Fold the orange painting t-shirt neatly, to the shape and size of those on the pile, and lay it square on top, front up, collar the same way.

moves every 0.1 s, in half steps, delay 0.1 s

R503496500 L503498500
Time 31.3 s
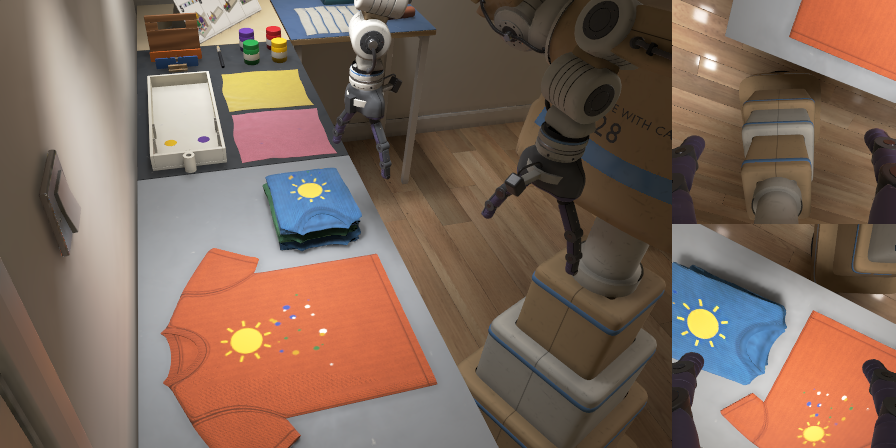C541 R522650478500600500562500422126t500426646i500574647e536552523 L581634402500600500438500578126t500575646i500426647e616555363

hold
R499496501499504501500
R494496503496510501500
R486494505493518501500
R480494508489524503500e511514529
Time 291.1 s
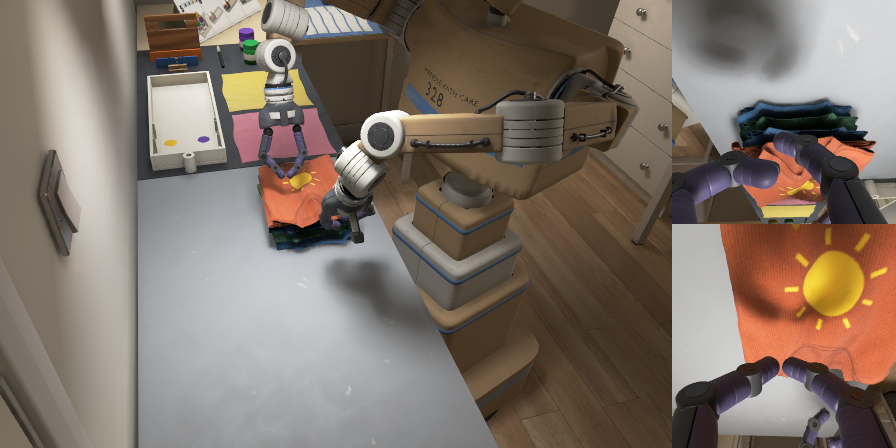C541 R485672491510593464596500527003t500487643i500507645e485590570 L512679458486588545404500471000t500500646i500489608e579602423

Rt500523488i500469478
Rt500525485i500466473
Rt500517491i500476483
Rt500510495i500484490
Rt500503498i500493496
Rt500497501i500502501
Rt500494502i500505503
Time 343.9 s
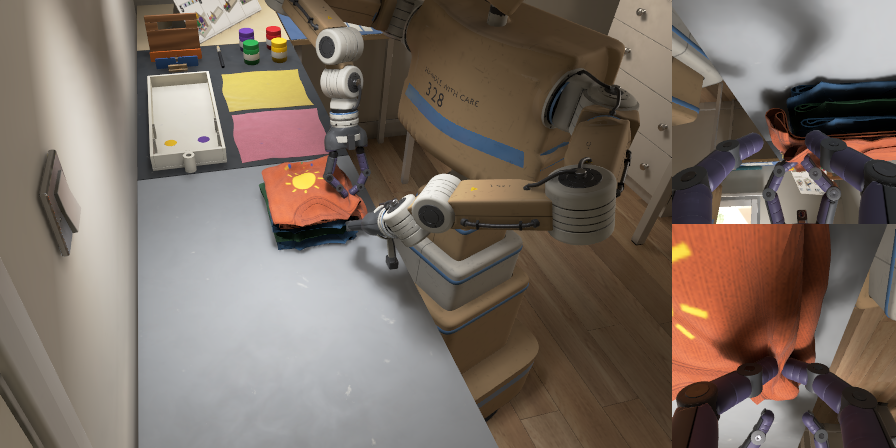C541 R519686494511594467595500531000t500488643i500505642e484600559 L530687470480565573403499474034t500525646i500475647e597620406

Ri500469479
Rt500525486i500468478
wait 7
R500490503
R499484501
R499480501
R500482503
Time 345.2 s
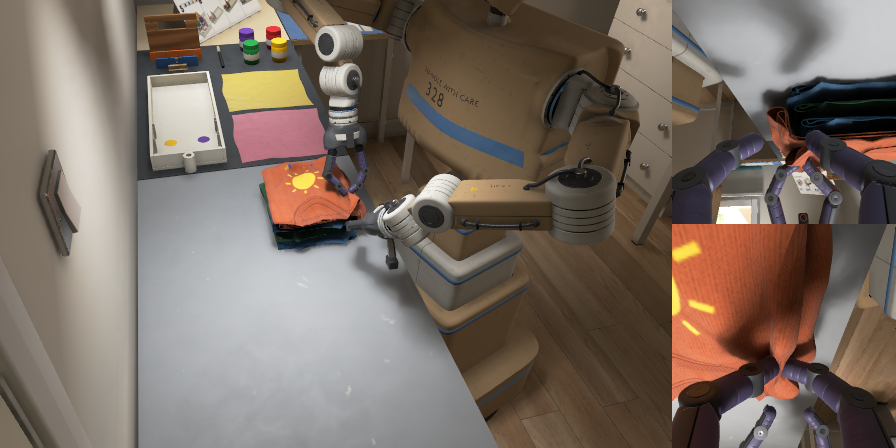C541 R518684494511594467595500531000t500489644i500505643e484599560 L529687470480565573403499474034t500525646i500475647e597620406

R498482504
R497482503
R497480503
R497480503
R497482506
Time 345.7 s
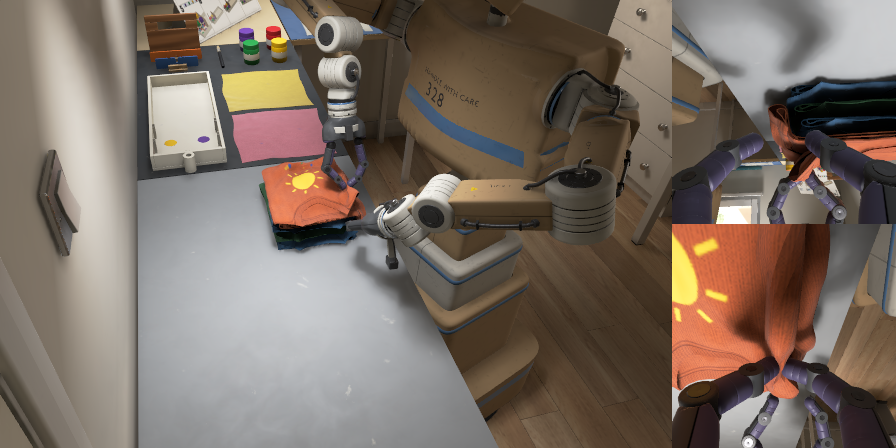C541 R518680494511594467595500531000t500489644i500505643e484596562 L529687470480565573403499474034t500525646i500475647e597620406

R496482504
R496482504
R496482504
R496482504
R493482504
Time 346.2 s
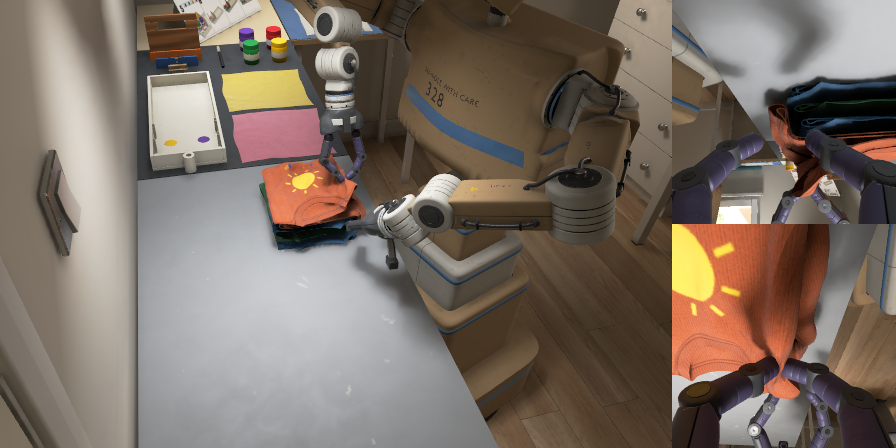C541 R516676495511594467595500531000t500489644i500505643e485594564 L529687470480565573403499474034t500525646i500475647e597620406

R493482507
R493484507
R496488504
hold
hold
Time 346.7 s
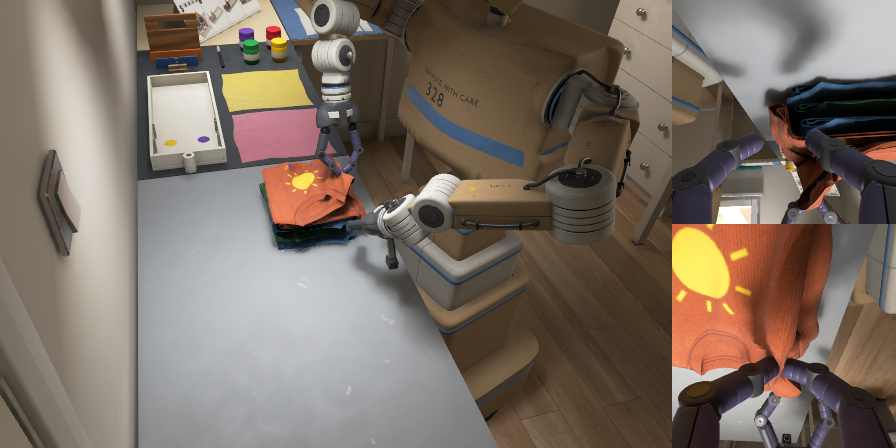C541 R514673496511594467595500531000t500489644i500505643e485592566 L529687470480565573403499474034t500525646i500475647e597620406

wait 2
R500496503 L508500506500494500500t500495500i500505500
R497494503 L515502508499486499500
R497492503 L517504509499482499500t500495500i500505500
R496492504 L518504510497482500500t500495500i500505500
R496492504 L517502512497482500500t500495500i500505500
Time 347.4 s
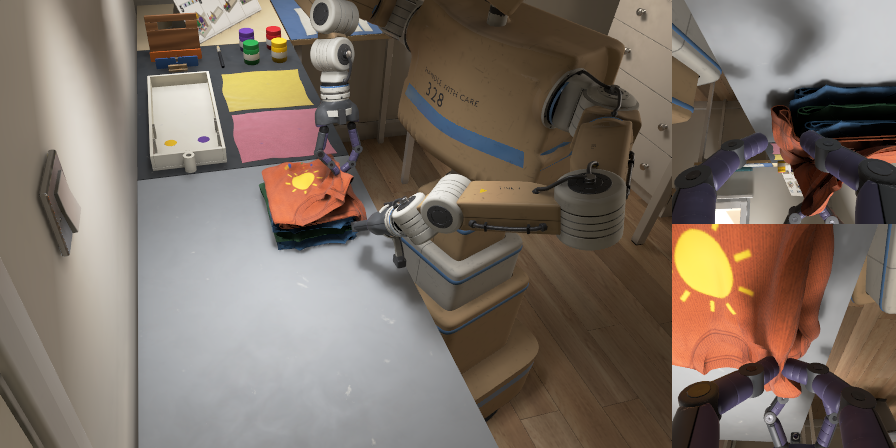C541 R514672496511594467595500531000t500489644i500505643e484592567 L531688471474565571406500466024t500521646i500480647e601622404

R496492504 L514500512499482499500t500495500i500505500
R496492504 L512502513499482499500t500495500i500505500
R496492504 L512504513499482499500t500495500i500505500
R497492503 L511504514497482500500t500495500i500505500
R497492503 L511502514497482500500t500495500i500505500
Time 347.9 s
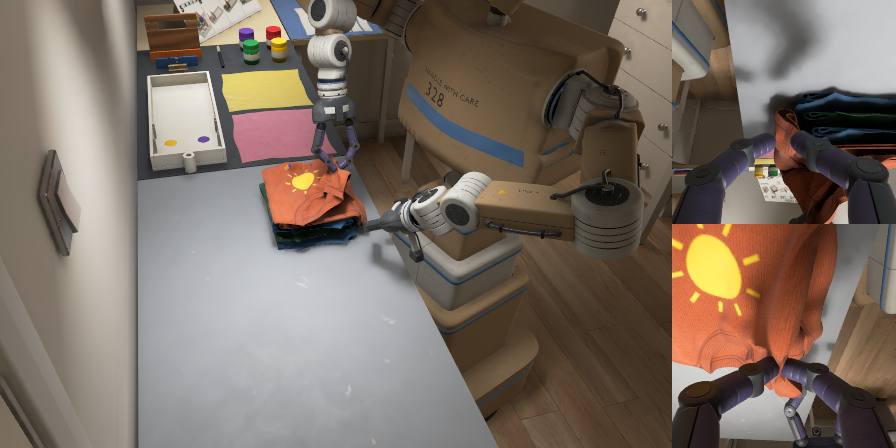C541 R512671496511594467595500531000t500489644i500505643e484591568 L534689473464567565413500451009t500513646i500487647e607624402

R496492504e504492502 L509502516499482499500t500495500i500506500
R496494504 L508502514499482499500t500495500i500506500
L507502516499482499500t500499500i500502499
R500496503 L505502517497482500500t500492496i500513494
L504504518497482500500t500488494i500518491
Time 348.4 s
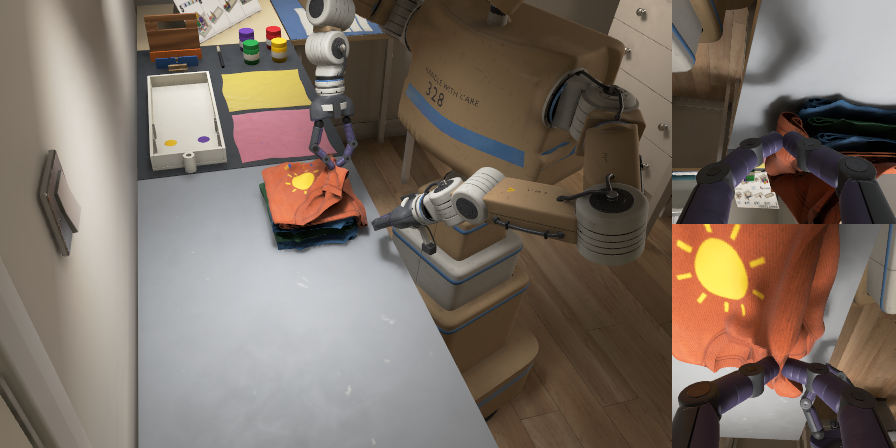C541 R511670497511594467595500531000t500489644i500505643e485590569 L536691476455568557422500438000t500507646i500492647e608626402

L504504518499482499500t500486493i500520489e484506507
L505504520499482499500t500493498i500510496e481502507
L504502521499482499500t500498499i500504498
L502504523499482499500
L502504523499482499500t500498498i500504498
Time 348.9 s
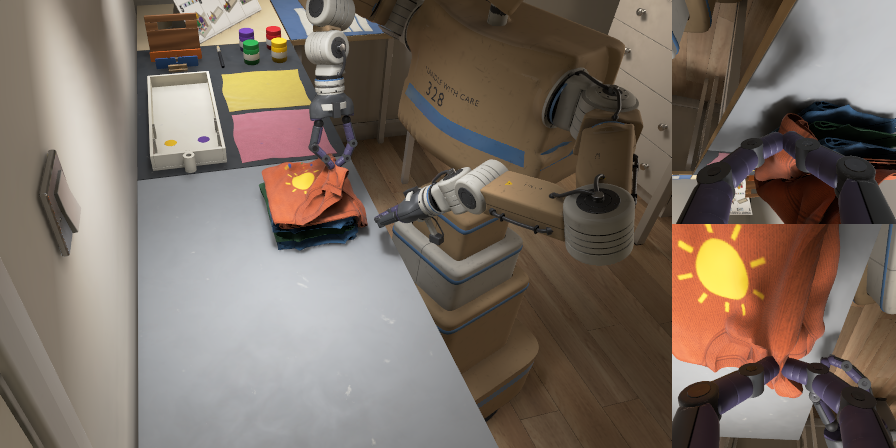C541 R511669497511594467595500531000t500489644i500505643e485590570 L537692481447570548433500426000t500506646i500494647e604627403

L499504523499482499500
L499504525499480499500t500498499
L499506525499480499500
L498504524499484499500
L498500516497490500500
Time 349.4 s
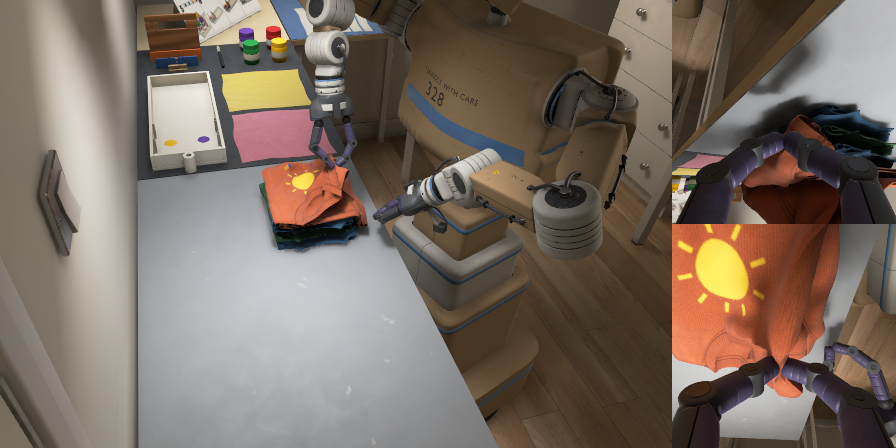C541 R511669497511594467595500531000t500489644i500505643e485590570 L536694486440571538446500416000t500507646i500493646e595629408

hold
hold
hold
L494498503
L490498504
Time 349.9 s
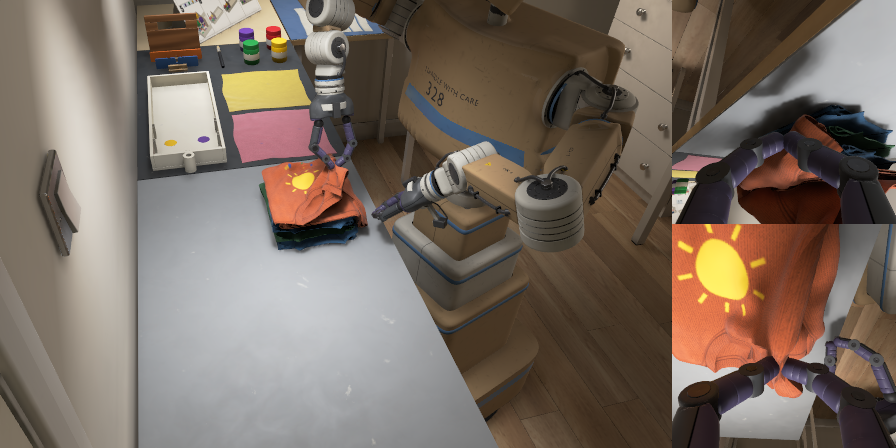C541 R511669497511594467595500531000t500489644i500505643e485590570 L536694488439571534450499413000t500507646i500493646e590628410

L487498504
L487496504
L487496504
L489496503
L490496501t500493497i500511495
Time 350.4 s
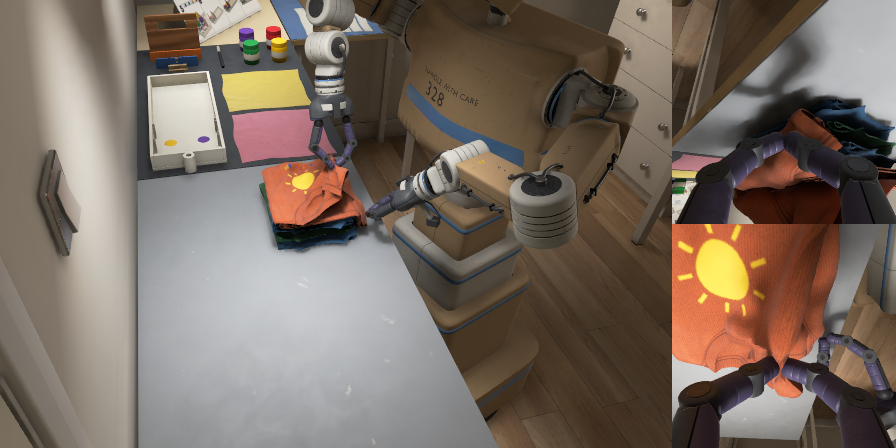C541 R511669497511594467595500531000t500489644i500505643e485590570 L532694489439571534450499413000t500507646i500493646e588628412

L493494501t500482490i500526484
L493490501t500472482i500538471
L494488500t500472481i500539470
L494488500t500473482
L494486500
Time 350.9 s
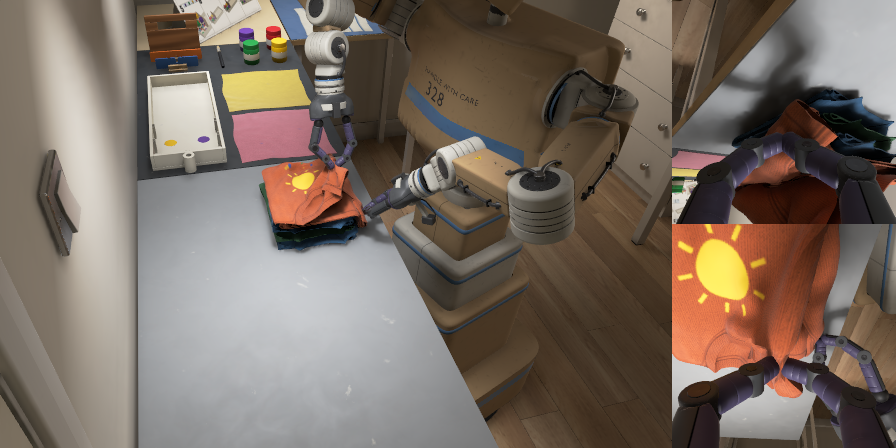C541 R511669497511594467595500531000t500489644i500505643e485590570 L530693488439571535450499413000t500504644i500495645e587627412

L494486500
L497486500
L497486500e499486499
L497486500e499486499
L497488500e499486501
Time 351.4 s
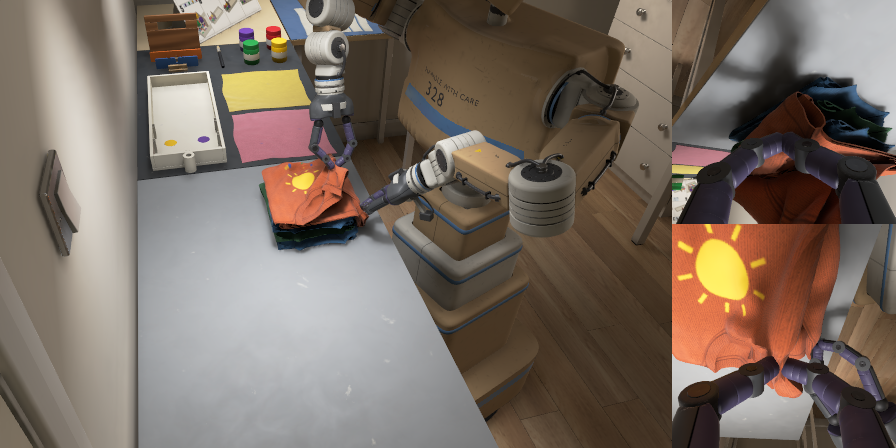C541 R511669497511594467595500531000t500489644i500505643e485590570 L528690488439571534450499413000t500504644i500495645e586623412

L497488500
L494488500
L494490500
L493492498
L492492497
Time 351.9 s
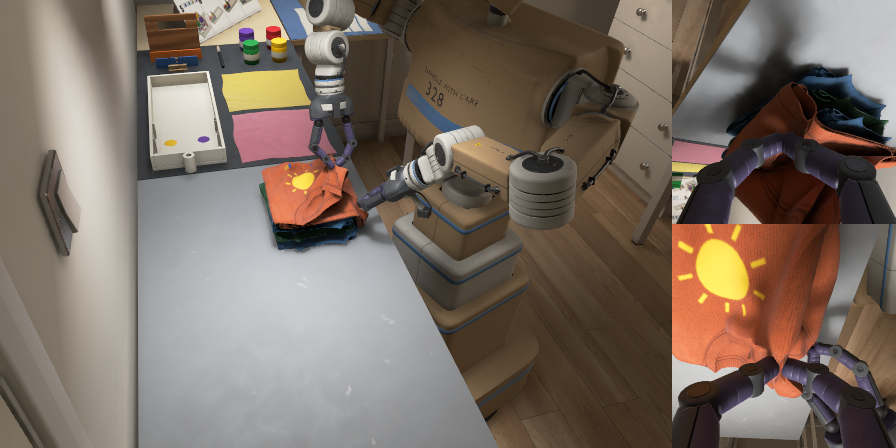C541 R511669497511594467595500531000t500489644i500505643e485590570 L527688488439571535450499413000t500504644i500495645e586620413

L492494497
L492494497
L493496498
L492496497
L493498498
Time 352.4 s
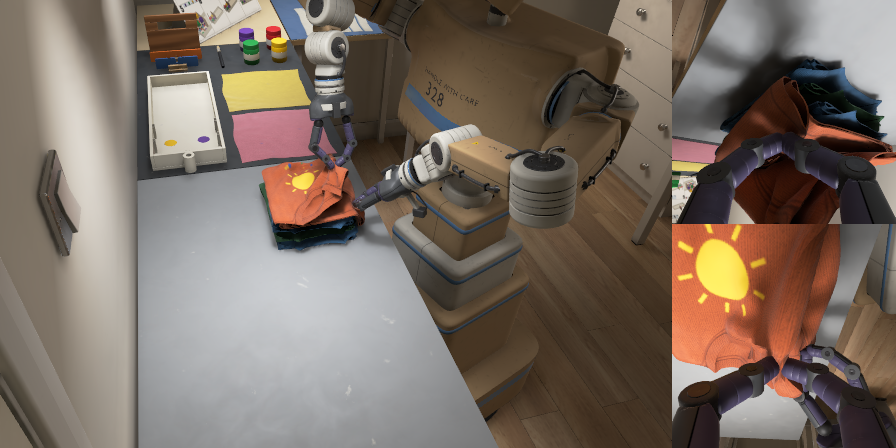C541 R511669497511594467595500531000t500489644i500505643e485590570 L524687487439571535450499413000t500504644i500495645e586620413

L493498498
L493498498
L494498497
L494498497
L494498497
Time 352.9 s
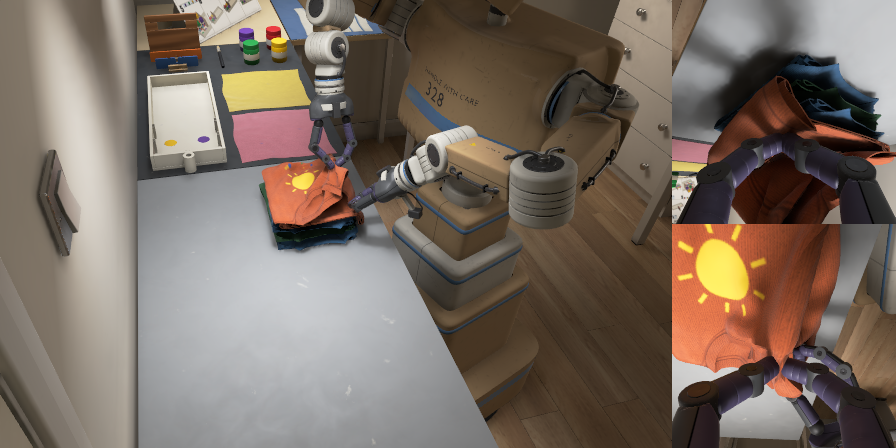C541 R511669497511594467595500531000t500489644i500505643e485590570 L522687486439571535450499413000t500504644i500495645e586620413

hold
L500496500
hold
hold
L501500501
hold
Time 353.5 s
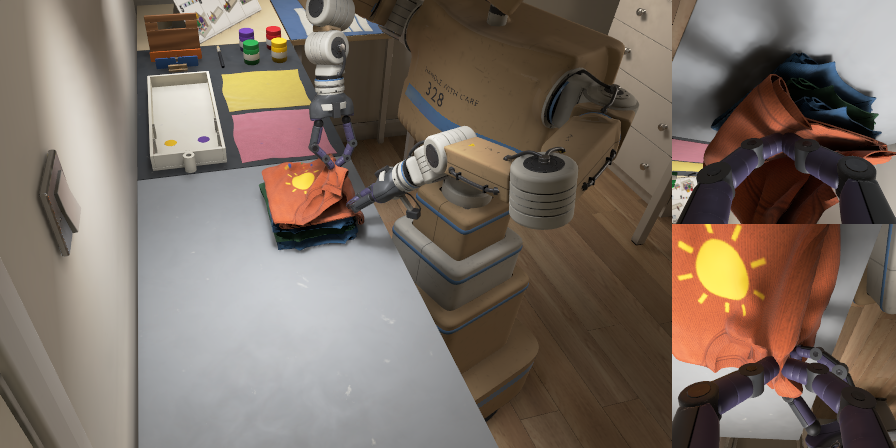C541 R511669497511594467595500531000t500489644i500505643e485590570 L521687485439571534450499413000t500504644i500495645e586620413

L499500501
L497498500
L497498500
L496498498
L496498498
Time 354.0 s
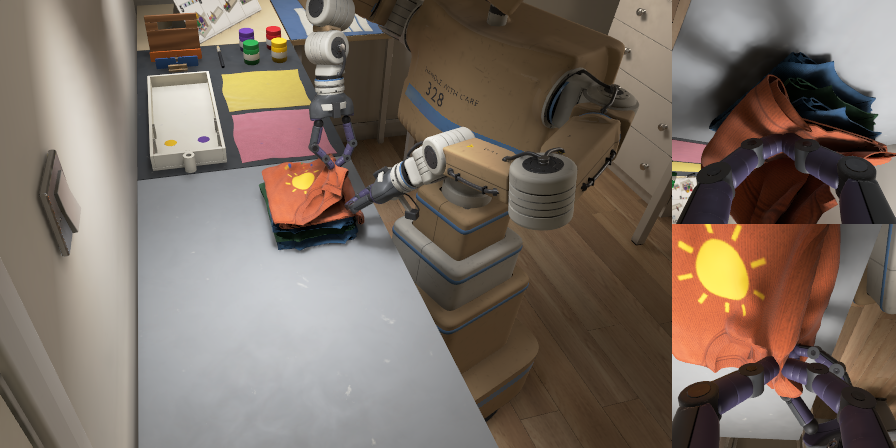C541 R511669497511594467595500531000t500489644i500505643e485590570 L520687485439571534450499413000t500504644i500495645e586621413

L496496498
L496496498
L494498497
L494498497
L493498496
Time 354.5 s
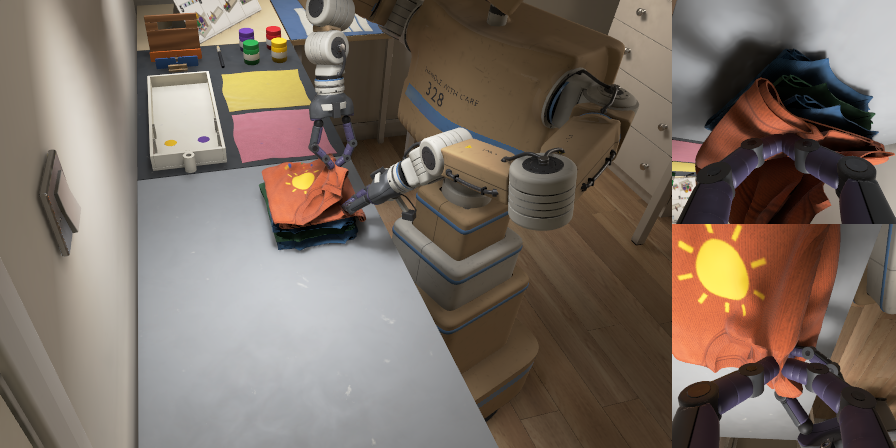C541 R511669497511594467595500531000t500489644i500505643e485590570 L518687484439571535450499413000t500504644i500495645e586621413

L492498497
L492498497
L492496497
L492496497
L496498498
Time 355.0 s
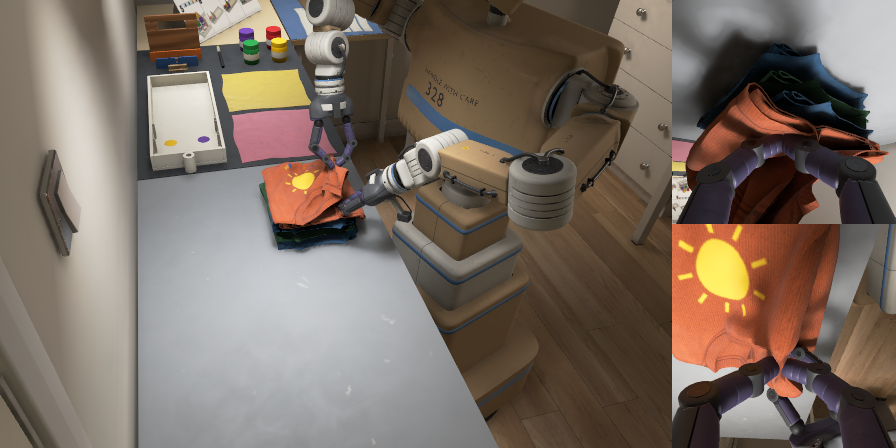C541 R511669497511594467595500531000t500489644i500505643e485590570 L516687483439571535450499413000t500504644i500495645e586621413

hold
hold
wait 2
L499498499
L496498498
L494496500
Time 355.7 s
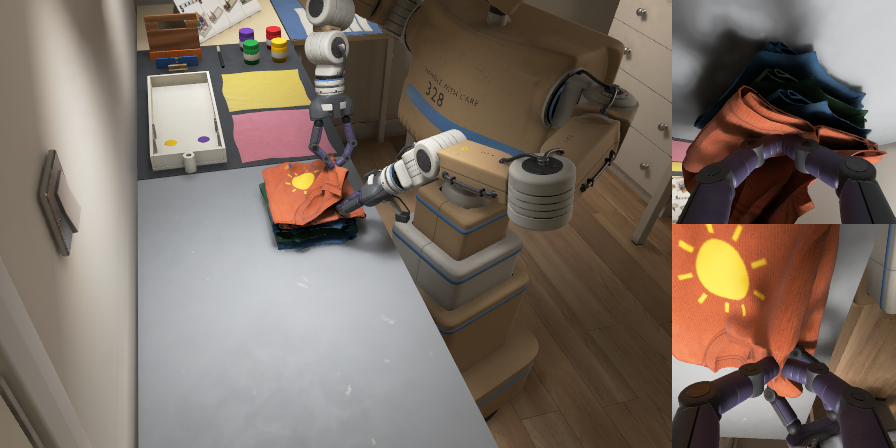C541 R511669497511594467595500531000t500489644i500505643e485590570 L515687483439571535450499413000t500504644i500495645e586621413

L494496500
L494498500
L494498500
L496498498
L496498498
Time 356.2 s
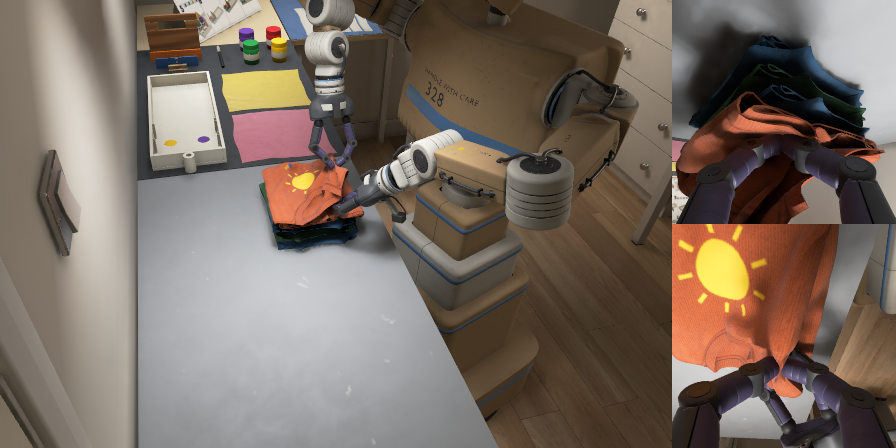C541 R511669497511594467595500531000t500489644i500505643e485590570 L513687482439571535450499413000t500504644i500495645e585621413

L496498498
L494496500
L494496500
L494498500
L496498498
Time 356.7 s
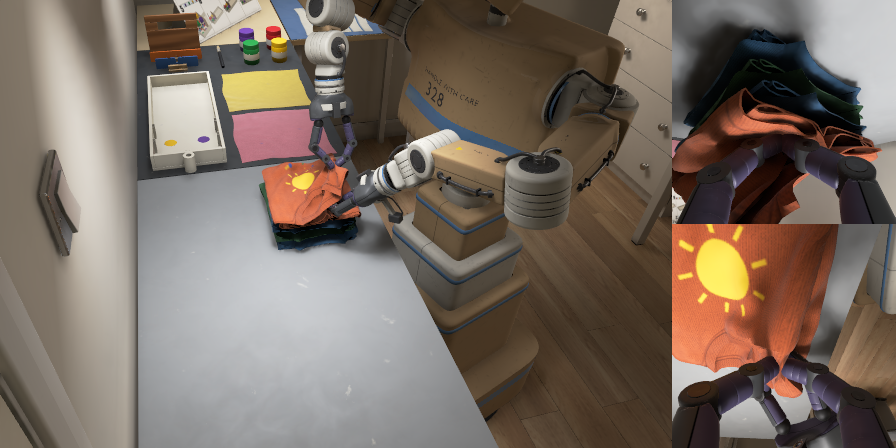C541 R511669497511594467595500531000t500489644i500505643e485590570 L511687482439571535450499413000t500504644i500495645e585621414

L496498498
L496498498
L494498500
hold
hold
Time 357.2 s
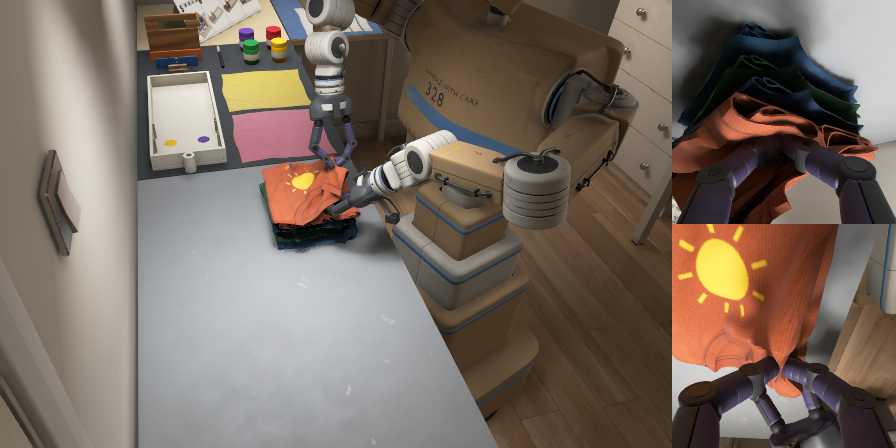C541 R511669497511594467595500531000t500489644i500505643e485590570 L510687481439571535450499413000t500504644i500495645e584621414

hold
L501494501
L501492501
L503492500
L503492500
L503492500
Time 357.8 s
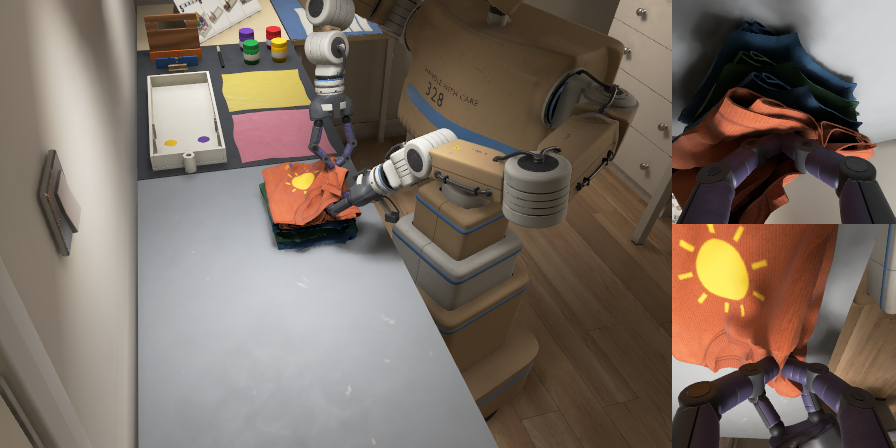C541 R511669497511594467595500531000t500489644i500505643e485590570 L510686481439571534450499413000t500504644i500495645e584621414

L503492500
L503494497
L504494496
L509494492501502501500
L510494488501504501500
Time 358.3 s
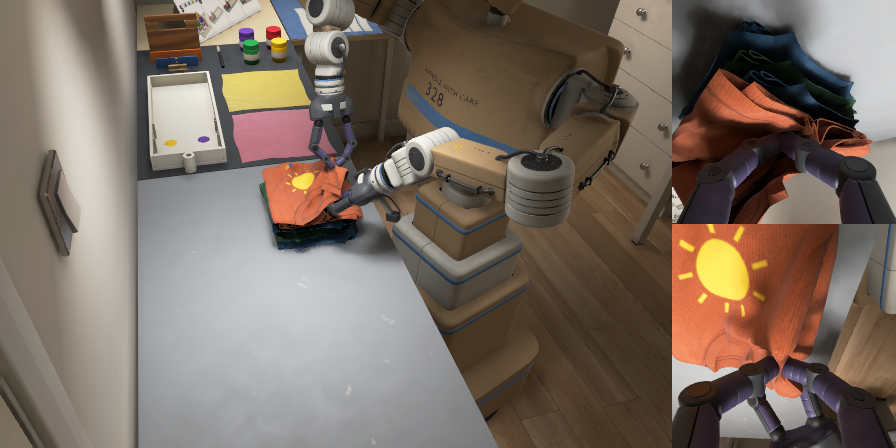C541 R511669497511594467595500531000t500489644i500505643e485590570 L510685481439571535450499413000t500504644i500495645e585620414

L513496485500504500500e517492486
L515496483500506500500
L515494481500506500500
L515494481500506500500
L512494481500506500500
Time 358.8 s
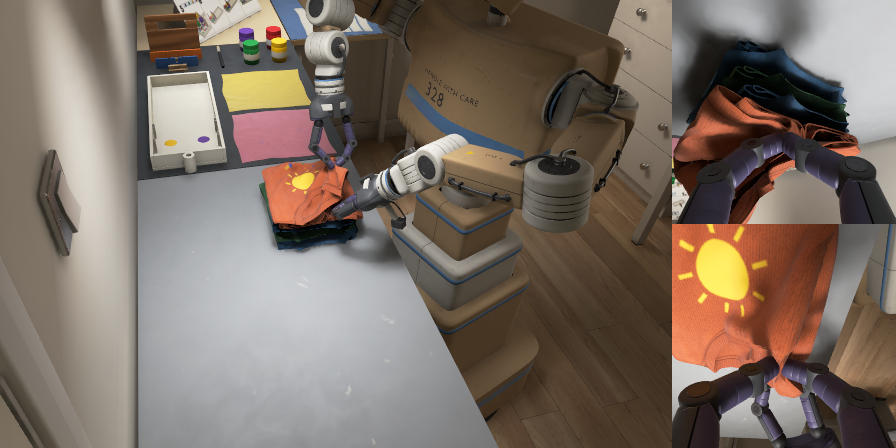C541 R511669497511594467595500531000t500489644i500505643e485590570 L513685476440571538446499416000t500504644i500495645e590619410

L510496482500508500500t500474483i500539471
L508496485500510500500t500487492i500524485
L506496486500510500500t500516501i500491499
L505496485500512500500t500533502i500466501
L506496483500516500500i500462502
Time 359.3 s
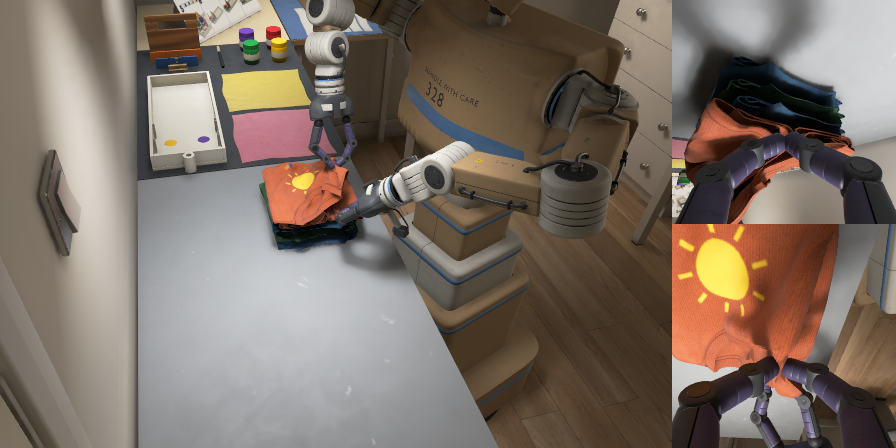C541 R511669497511594467595500531000t500489644i500505643e485590570 L515684472443571542440499420002t500512645i500493644e595619407

L505494485500518500500t500524500
L505494485500520500500
L505494485500522500500
L505494485500526500500t500502500
L505496485499528499500
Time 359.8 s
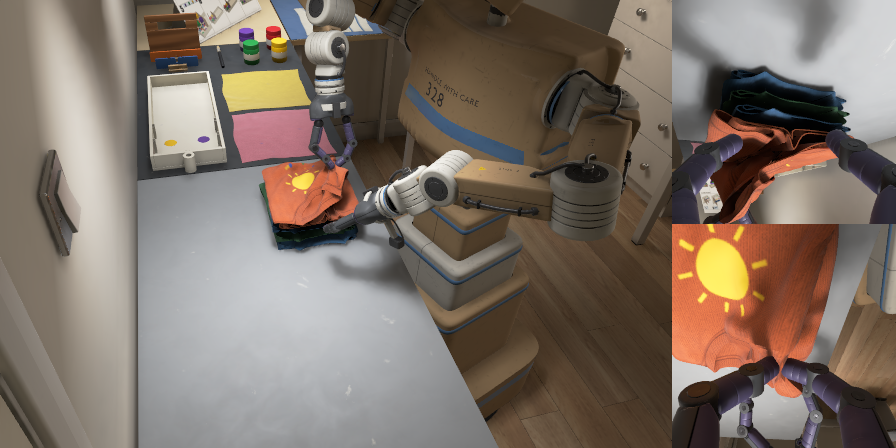C541 R511669497511594467595500531000t500489644i500505643e485590570 L517683467452571552426499432068t500543646i500458647e598618406

L503496486499528499500
L503496486500530500500
L503496486500532500500
L503496486500532500500
L502494487500532500500
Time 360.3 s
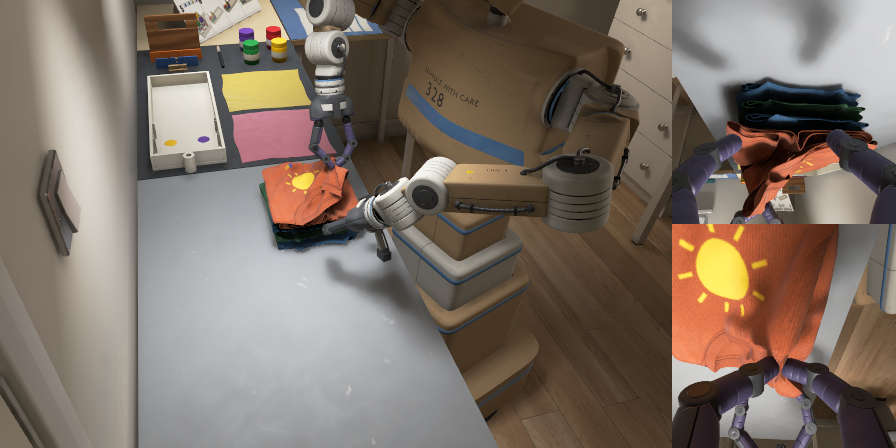C541 R511669497511594467595500531000t500489644i500505643e485590570 L518683463468571563411500455069t500543646i500457647e595616407

L502494493500520500500
hold
L501498501
hold
R503500500
R507506499
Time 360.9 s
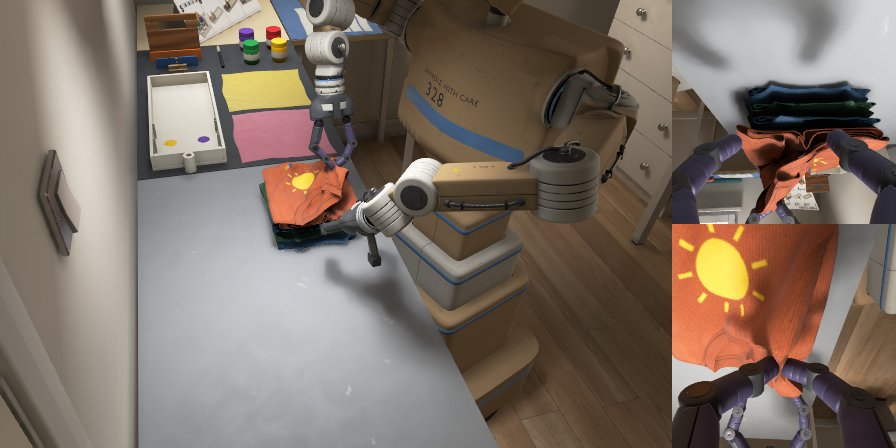C541 R511669497511594467595500531000t500489644i500505643e485590570 L518683462475571566406500465069t500543646i500457647e591615410

R513510499
R514514498
R516514496
R514514498
R513514496
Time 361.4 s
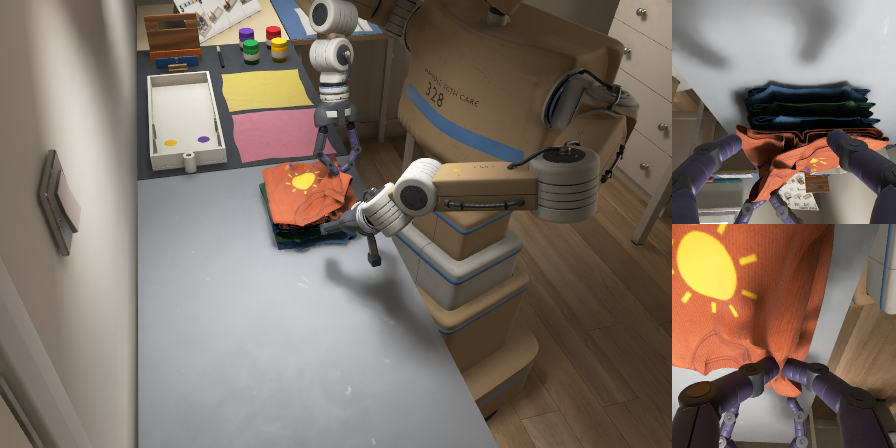C541 R514673496511594467595500531000t500489644i500505643e485591567 L518683462475571566406500465069t500543646i500457647e591615410

R511512497
R510512499
R510512499
R507512499
R507512499499502501500
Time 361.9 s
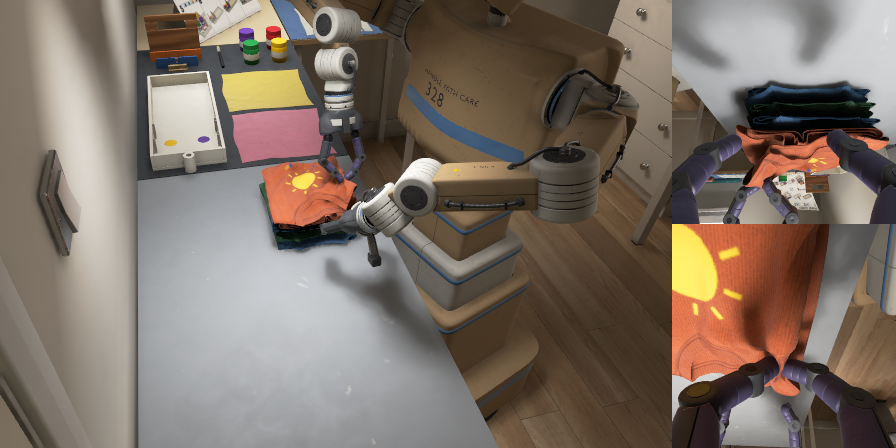C541 R516677495511594467595500531000t500489644i500505643e485594564 L518683462475571566406500465069t500543646i500457647e591615410

R507512499
R507512499500502500500
R506510500
R504510502
R503508500
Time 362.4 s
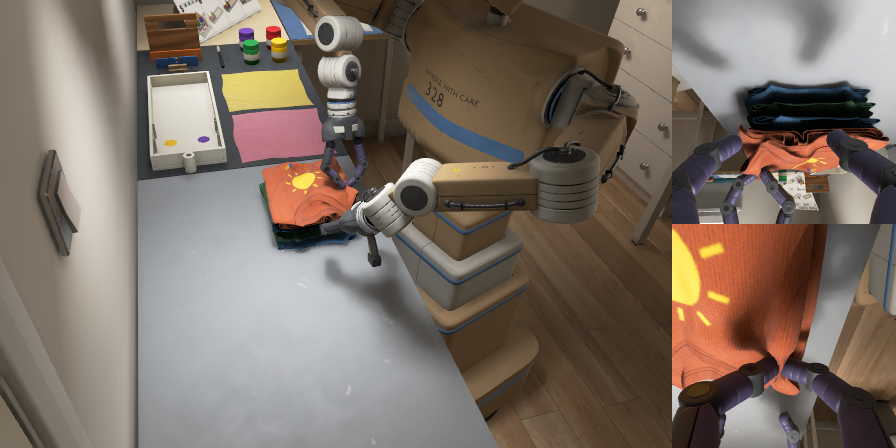C541 R517681494510594467595500530000t500489644i500505643e484596562 L518683462475571566406500465069t500543646i500457647e591615410

R503508500
R503508500
R501506501
R500506500
R500504500
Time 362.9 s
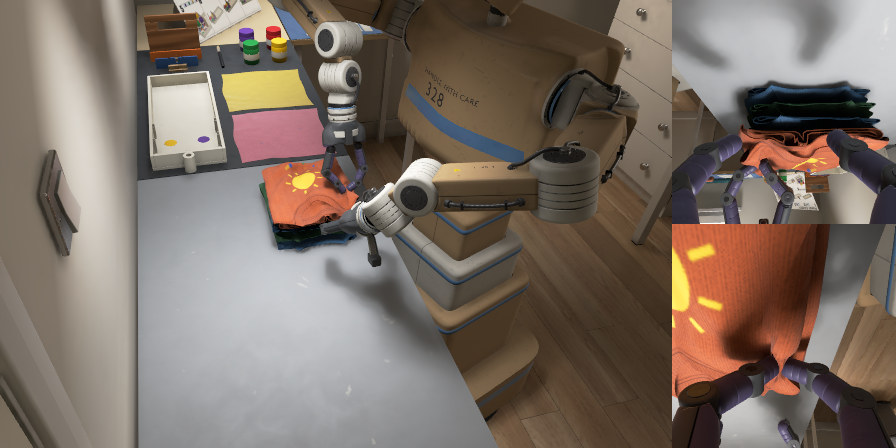C541 R517683494510594467595500530000t500489644i500505643e484598561 L518683462475571566406500465069t500543646i500457647e591615410

R500504500
hold
hold
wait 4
R503498503t500523487i500470480
Rt500513494i500483491
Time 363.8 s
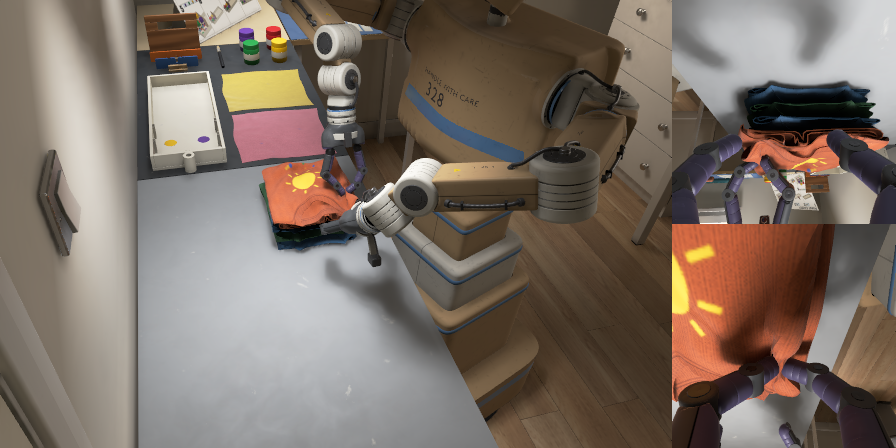C541 R517684494510594467595500530000t500489644i500505643e484599560 L518683462475571566406500465069t500543646i500457647e591615410

R504496502t500498500i500504501
R506496503t500491502i500514504
R506494503t500485502i500521504
R506494503t500490502i500515503
R506494503t500491501i500511501
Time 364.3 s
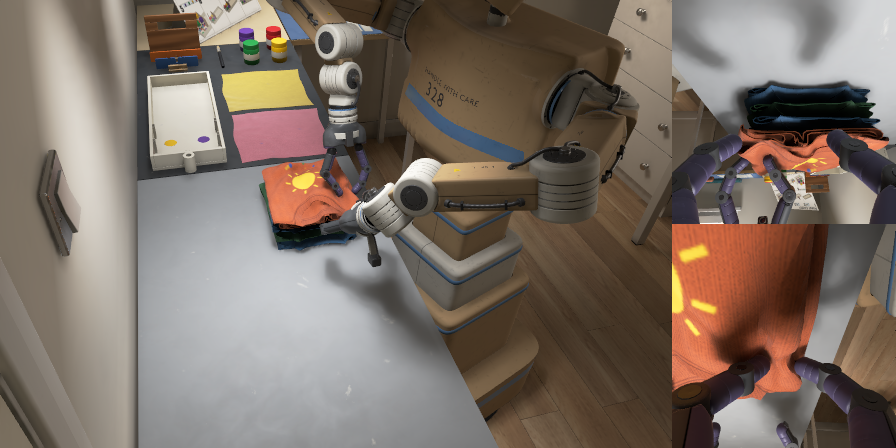C541 R518684494510594467595500530026t500478646i500520646e484598560 L518683462475571566406500465069t500543646i500457647e591615410

R506496503i500506500
R506496503t500495500i500505500
R508494503
R506492503
R506492503
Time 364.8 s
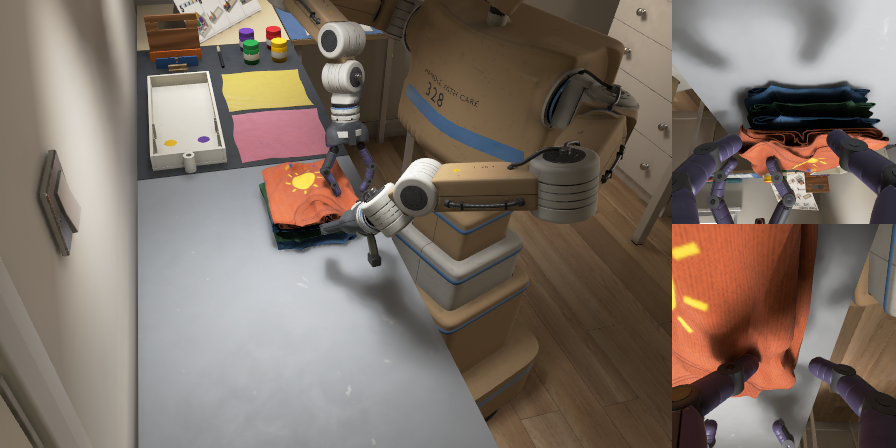C541 R519683494510594467595500530041t500471646i500528647e484598560 L518683462475571566406500465069t500543646i500457647e591615410

R503488503
R503484503
R501478504
R503474506
R503472506
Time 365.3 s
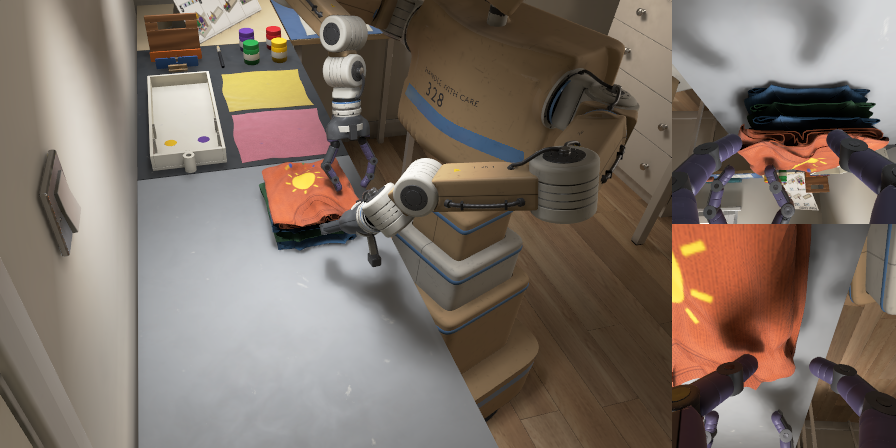C541 R520680495510594467595500530042t500470646i500529647e485596561 L518683462475571566406500465069t500543646i500457647e591615410

R501470504
R500472506e507478510
R498476507t500495500i500506500e507480510
R497480511t500483500i500518500e501490513
R492484515500502500500t500477500i500523500
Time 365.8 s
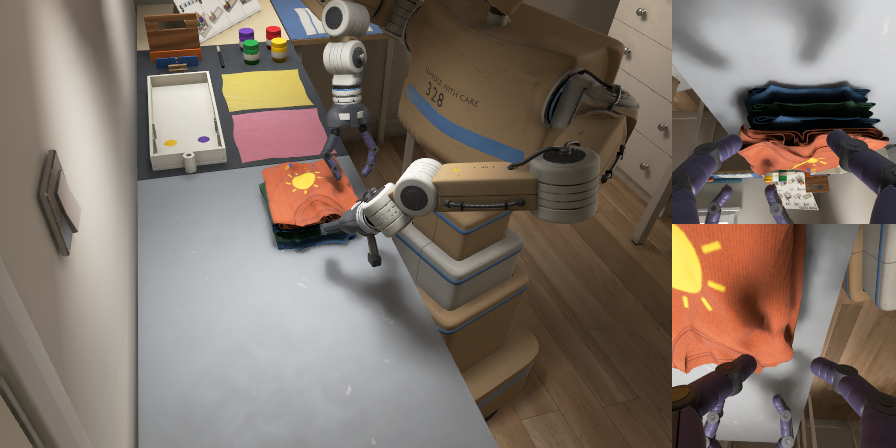C541 R519673496510594467595500530048t500467646i500532647e486591563 L518683462475571566406500465069t500543646i500457647e591615410

R487484524
R479484531
R474484536
R471486539499500499500
R466486543
